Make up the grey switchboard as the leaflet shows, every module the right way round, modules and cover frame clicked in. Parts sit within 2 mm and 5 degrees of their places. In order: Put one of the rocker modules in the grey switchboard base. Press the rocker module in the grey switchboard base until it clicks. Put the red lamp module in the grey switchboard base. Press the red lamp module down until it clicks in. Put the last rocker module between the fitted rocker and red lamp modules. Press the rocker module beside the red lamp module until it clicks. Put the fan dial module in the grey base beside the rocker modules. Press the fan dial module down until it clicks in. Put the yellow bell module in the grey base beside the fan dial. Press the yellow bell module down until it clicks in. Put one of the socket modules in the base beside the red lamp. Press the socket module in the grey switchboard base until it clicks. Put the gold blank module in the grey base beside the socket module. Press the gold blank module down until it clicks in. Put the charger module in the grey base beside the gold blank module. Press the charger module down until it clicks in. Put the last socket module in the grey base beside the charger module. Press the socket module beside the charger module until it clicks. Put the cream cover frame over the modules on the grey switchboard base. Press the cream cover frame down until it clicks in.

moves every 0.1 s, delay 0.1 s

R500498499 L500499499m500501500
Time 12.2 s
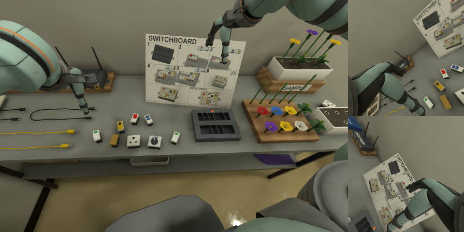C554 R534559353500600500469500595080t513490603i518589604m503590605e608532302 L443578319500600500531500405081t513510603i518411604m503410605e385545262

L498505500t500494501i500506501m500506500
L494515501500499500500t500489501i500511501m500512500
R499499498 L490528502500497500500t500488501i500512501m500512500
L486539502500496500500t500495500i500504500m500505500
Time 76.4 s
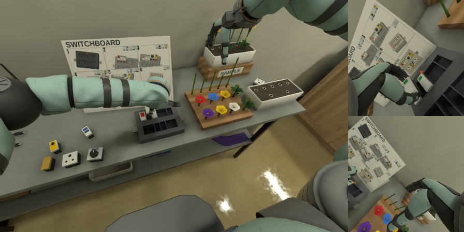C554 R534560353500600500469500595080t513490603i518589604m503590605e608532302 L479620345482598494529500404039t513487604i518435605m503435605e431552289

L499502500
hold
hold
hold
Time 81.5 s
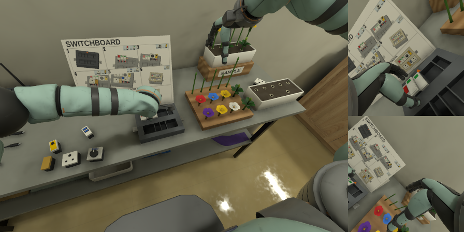C554 R534559352500600500469500595080t513490603i518589604m503590605e608532302 L479624343499600501532501405058t513496605i518425605m504425606e424555287

L505499482499501499500
L503503488
L501507495
L500509498
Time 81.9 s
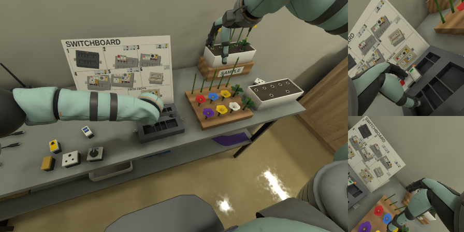C554 R534559353500600500469500595080t513490603i518589604m503590605e608532302 L481625337499600501531501405059t513497605i518425606m503425605e423555287

L500512498
L500515498m500501501
L499517498
L499513499t500499500m501503501
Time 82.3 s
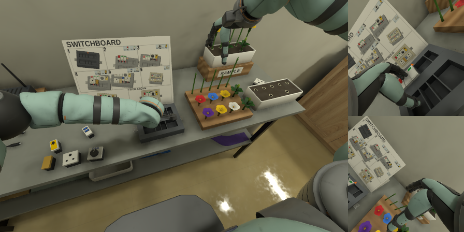C554 R534559353500600500469500595080t513490603i518589604m503590605e608532303 L481628338499600503531504405059t513497605i517425605m503424604e423557288

Li501501500
hold
L499512499m501503502
L499510499
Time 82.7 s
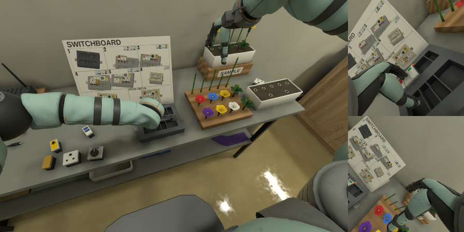C554 R534560353500600500469500595080t513490603i518589604m503590605e608532303 L481628339498600504531505405058t513496605i517425605m503425604e424558289

L499503499498500499500i501501501
L498496497500500500500
L491493492m501502502
L480491486i500499500m500501501e480489494
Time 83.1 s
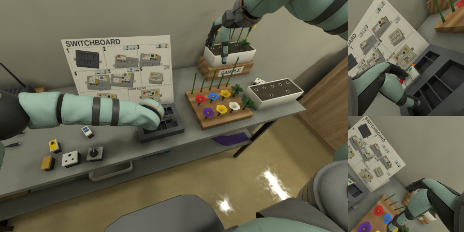C554 R534560353500600499469500595080t513490603i518589604m503590605e608532302 L480627337498600505531506405057t513496605i518426606m504427606e423557287

L469490478m500499500e469487489
L461491472499501500500m500498499e461488484
L458494469498503500500e457490479
L458496469498505499500e457492474
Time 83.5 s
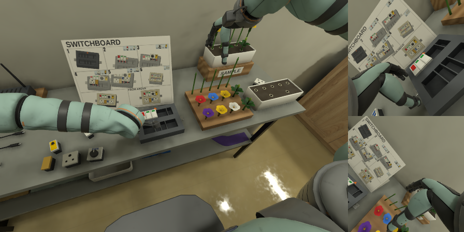C554 R534559353500600500469500595080t513490603i518589604m503590605e608532302 L466624327499600505529505405058t513496605i518425606m504426606e410552283

L458497469498506499500
L458498467498506500500
L459498467498506500500
L461499468498505500500
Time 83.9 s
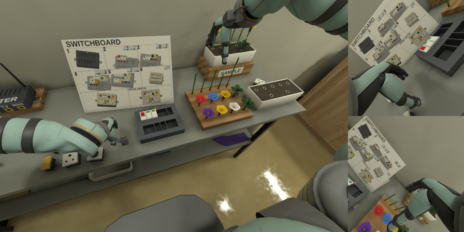C554 R534559353500600500469500595080t513490603i518589604m503590605e608532301 L448623313500600502521502402058t513496605i518425606m504425606e391549268

L465500472498503500500e475492464
L472502477
L483504486
L492506494
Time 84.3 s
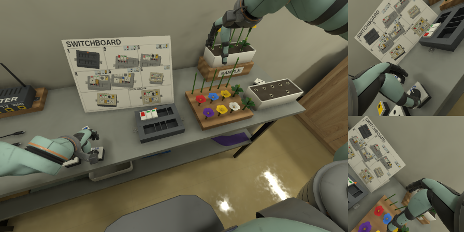C554 R534559353500600500469500595080t513490603i518589604m503590605e609532302 L434623303500600501517501401058t513496605i518425606m504425606e378546252

L497505497
hold
L499500499
hold
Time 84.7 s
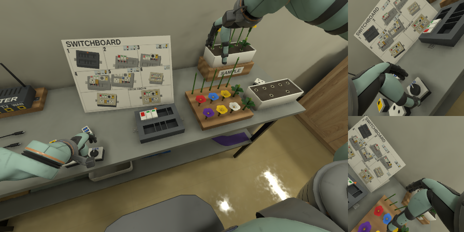C554 R534559353500600500469500595080t513490603i518589604m503590605e608532302 L433625301500600500517500401058t513496605i518425606m504425606e377547249

L500499499
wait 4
L501499499
hold
hold
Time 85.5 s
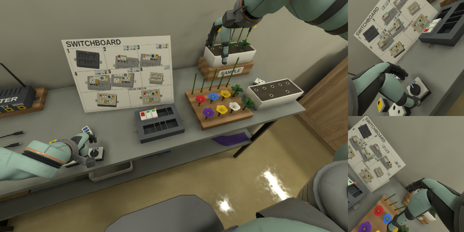C554 R534559353500600500469500595080t513490603i518589604m503590605e608532302 L433626302500600500517500401058t513496605i518425606m504425606e377547250

hold
L501504499500501500500
L501509499
L501512500
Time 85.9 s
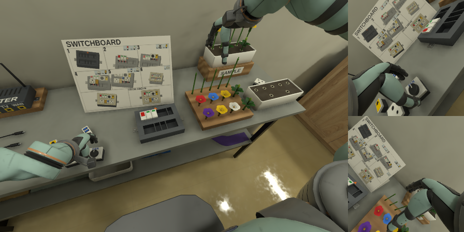C554 R534559353500600500469500595080t513490603i518589604m503590605e608532302 L433628302500600500516500401058t513496605i518425606m504425606e377549250

L501513499t500498500i499502500m499503500
L500510499i499500500m500501500
L500506499t500491500i499505500m500503499
L500503499t499500500i500499500m500501500
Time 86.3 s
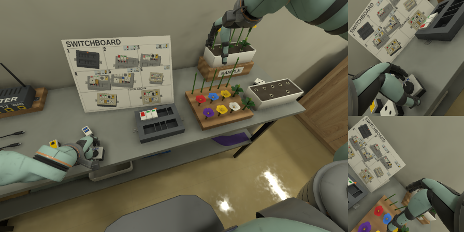C554 R534559353500600500469500595080t513490603i518589604m503590605e608532302 L433633302500600500516500401055t513494605i517426606m504427606e377552251

Lt500493500i500505500m500504500
Lt500502500i500501500m500501500
Lt500499500m500502500
Lt500497500i500504500m500505500
hold
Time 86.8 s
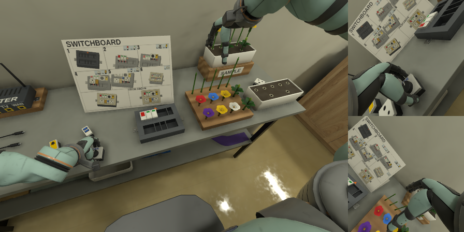C554 R534559353500600500469500595080t513490603i518589604m503590605e608532302 L433633302500600500516500401048t513490605i517429606m504430605e377553251

Lt500496500i500504500m500505500
Lt500501500i500505500m499500500
Li500505500
Lt500495499i500502499m500502499
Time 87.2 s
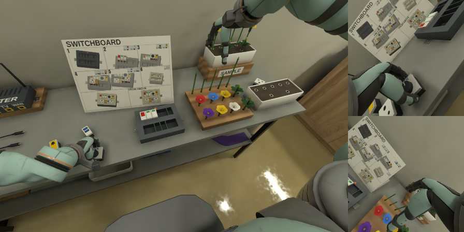C554 R534559353500600500469500595080t513490603i518589604m503590605e608532302 L433633302500600500516500401043t513490605i517434606m503433606e377553251

Lt501485498i500506499m501505499
Lt501478496i500511498m501507499
Li500513498m500507499
L500498499t501479495i500514497m500509498
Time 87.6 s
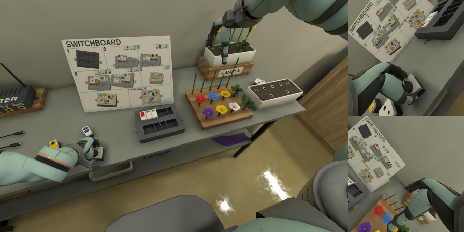C554 R534559353500600500469500595080t513490603i518589604m503590605e608532302 L433633302500600500516500401040t513487604i518434605m504434605e377553251

L500495499
L500490499
L500484499t502479496e500487500
L500482499
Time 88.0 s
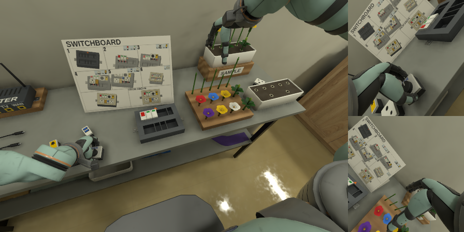C554 R534559353500600500469500595080t513490603i518589604m503590605e608532302 L433631302500600500516500401040t513487604i518435605m503435605e377552251

L500488499
hold
L500498499
hold
L502498500
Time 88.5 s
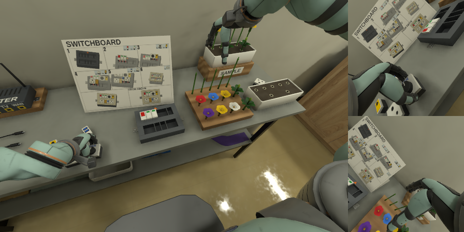C554 R534559353500600500469500595080t513490603i518589604m503590605e608532302 L433627302500600500516500401040t513487604i518435605m503435605e377548250

L509495506
L519492515
L530488524500498500500
L537485531500497499500e531496540
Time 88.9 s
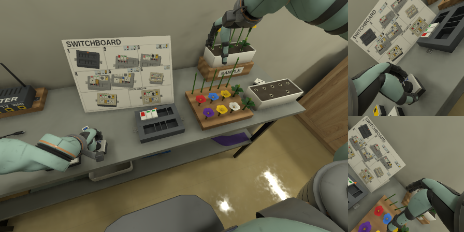C554 R534559353500600500469500595080t513490603i518589604m503590605e609532302 L439625307500600500517500401040t513487604i518435605m503435605e380548255

L541485533500497499500e535495540
L542487533501497499500e536496536
L542489533501497498500
L542491533501496498500
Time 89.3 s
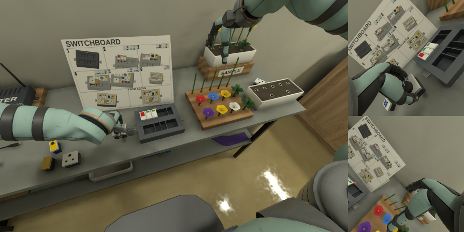C554 R534559353500600500469500595080t513490603i518589604m503590605e608532302 L459619323502600500522499402040t513487604i518435605m503435605e399546275

L542494533501496498500
L542496533501497498500
L542499533501497499500
L541501533502497499500
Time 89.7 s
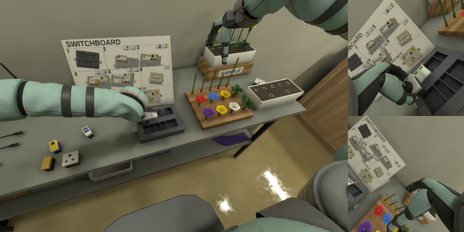C554 R534560353500600500469500595080t513490603i518589604m503590605e608532302 L478618339504600500528499404040t513487604i518435605m503435605e419549286

L537503529502498498500
L530506524
L518508515
L507509506
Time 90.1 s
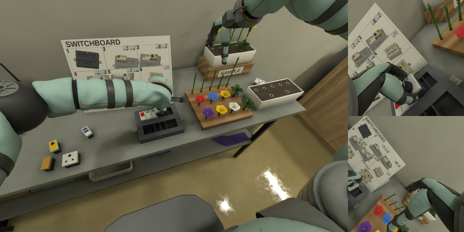C554 R534560352500600500469500595080t513490603i518589604m503590605e608532301 L492621349505600501530499404040t513487604i518435605m503435605e434555289

L500507501e505504500
L499503500
L499500499501499500500
hold
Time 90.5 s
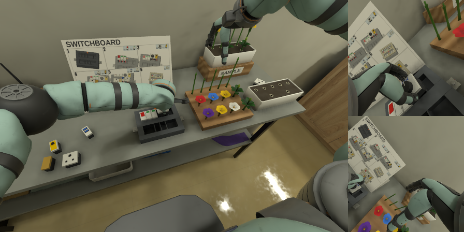C554 R534560353500600500469500595080t513490603i518589604m503590605e608532302 L493624350505600502530500405040t513487604i518435605m503435605e436556290

hold
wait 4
L499498498
hold
Lt503478495i499513498
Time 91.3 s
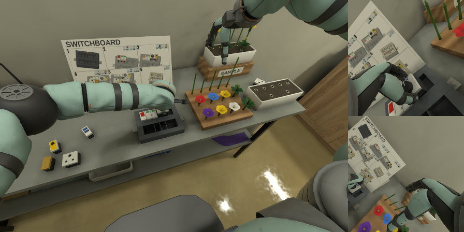C554 R534560353500600500469500595080t513490603i518589604m503590605e608532302 L492624350505600502530500405040t513487604i518435605m503435605e436556290

L499498499
hold
hold
hold
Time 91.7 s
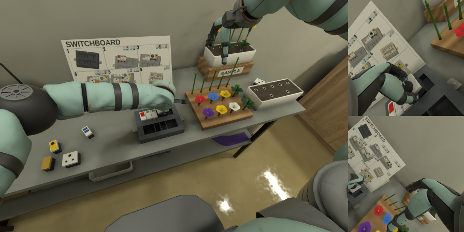C554 R534560353500600500469500595080t513490603i518589604m503590605e608532302 L492624350505600502530500405039t515487604i517435605m503435605e436556290

Lt500479496
hold
hold
L499498498500501500500
L499500498500503499500
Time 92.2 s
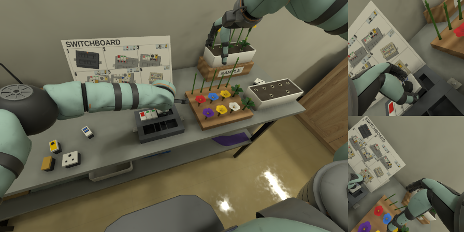C554 R534560353500600500469500595080t513490603i518589604m503590605e608532302 L492624350505600502530500405040t515487605i517435605m503435605e436556290

L499503498501504498500
L497502498501503499500
L496501498
L498502499500500502500
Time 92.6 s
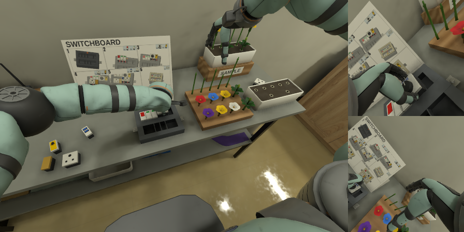C554 R534560353500600500469500595080t513490603i518589604m503590605e608532302 L492625350507600502526500403040t515487605i517435605m503435605e434557289

L501503499499500504500t499479496
L502503499498500505500
L502503499498500505500
L502502499499500504500
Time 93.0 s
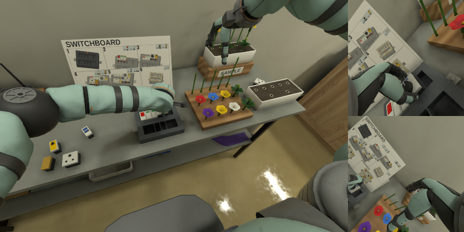C554 R534560353500600500469500595080t513490603i518589604m503590605e608532302 L492627350501600500526500403040t514487605i517435605m503435605e438558289

L500502499
L500503498
L499503498
L499502498
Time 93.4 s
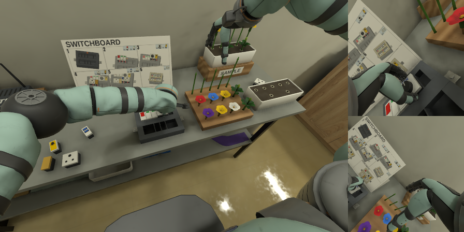C554 R534560353500600500469500595080t513490603i518589604m503590605e608532302 L492629350498600499526500403040t514487605i517435605m503435605e439559289

hold
hold
Lt499482496i500512498m500507498
L499497499t500492499i500505499m500503499
Lt500501500i500499500m500499500
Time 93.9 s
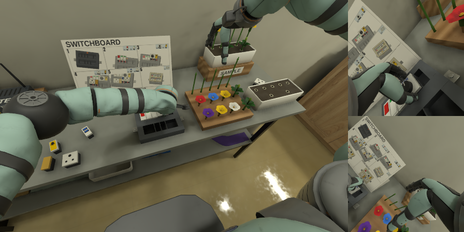C554 R534560352500600500469500595080t513490603i518589604m503590605e608532302 L492629350498600499526500403040t514487605i517435605m503435605e439559289

Lt500501500i500499500
L500498498t500501500i500498500m500498500
L500497498t500502500i500498500m500498500
L499493498t500505500i500496500m500496500
L499488498t499507500i500492500m500493500
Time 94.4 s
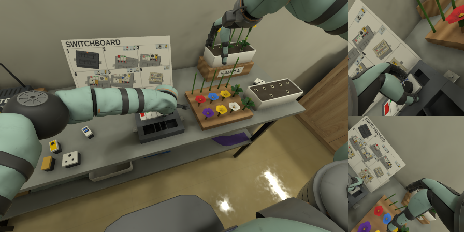C554 R534560353500600500469500595080t513490603i518589604m503590605e608532302 L492629350498600499526500403046t514490605i517432605m503432605e439558289

L500485497i500494500
L501485496
L502490490500499500500
L504496483500497499500
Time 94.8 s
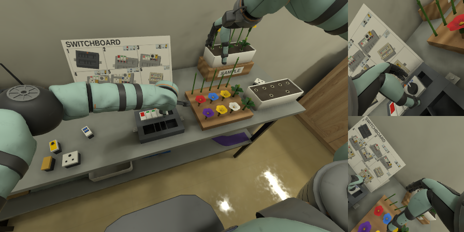C554 R534560353500600500469500595080t513490603i518589604m503590605e608532302 L493624349498600499526500403058t513496605i517425605m503426605e438556290

L505498480500497499500
L506499480500497499500e503496501
L504502487
L501506495
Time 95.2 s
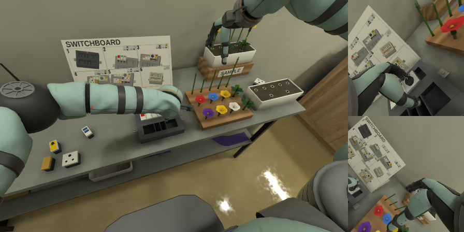C554 R534559353500600500469500595080t513490603i518589604m503590605e608532302 L495623341500600500530500405059t513497605i517425605m503426605e438554290

L499507498
L499508498
L499512499i501500500
L499514499
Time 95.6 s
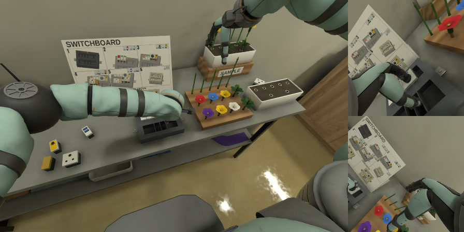C554 R534559353500600500469500595080t513490603i518589604m503590605e608532302 L495625342499600501530501405059t513497605i517425605m503425604e438555290

L499514499
Li501501501m501500502
L499513499496500499500i501502501
hold
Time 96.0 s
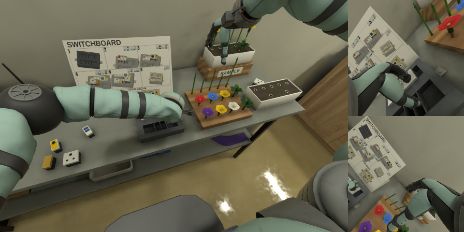C553 R534560354500600500469500595080t513490603i518589604m503590605e608532304 L495626343499600504531504405059t513497605i517425605m503425604e439556292

Lt500499500
L499511499m501499503
L499504498497500499500
L498496498499500500500
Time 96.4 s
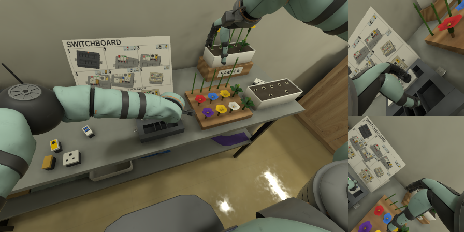C554 R534560353500600500469500595080t513490603i518589604m503590605e608532303 L495625342499600505531505405058t513496605i518425605m504425605e439555291

L488494495499500500500
L476495490i500499500
L464495485499499499500m499500499
L454494482499497499500e461489492
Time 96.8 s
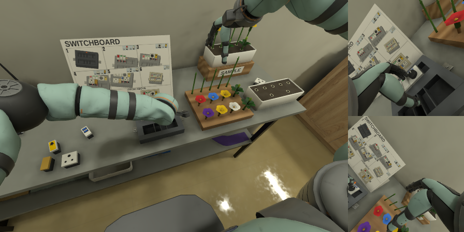C554 R534559352500600500469500595080t513490603i518589604m503590605e608532301 L488624338498600504531505405058t513496605i518426606m504425607e433553289

L450495482499496500500
L450497483499496500500m500500499
L450498484498496500500
L449498484498495500500
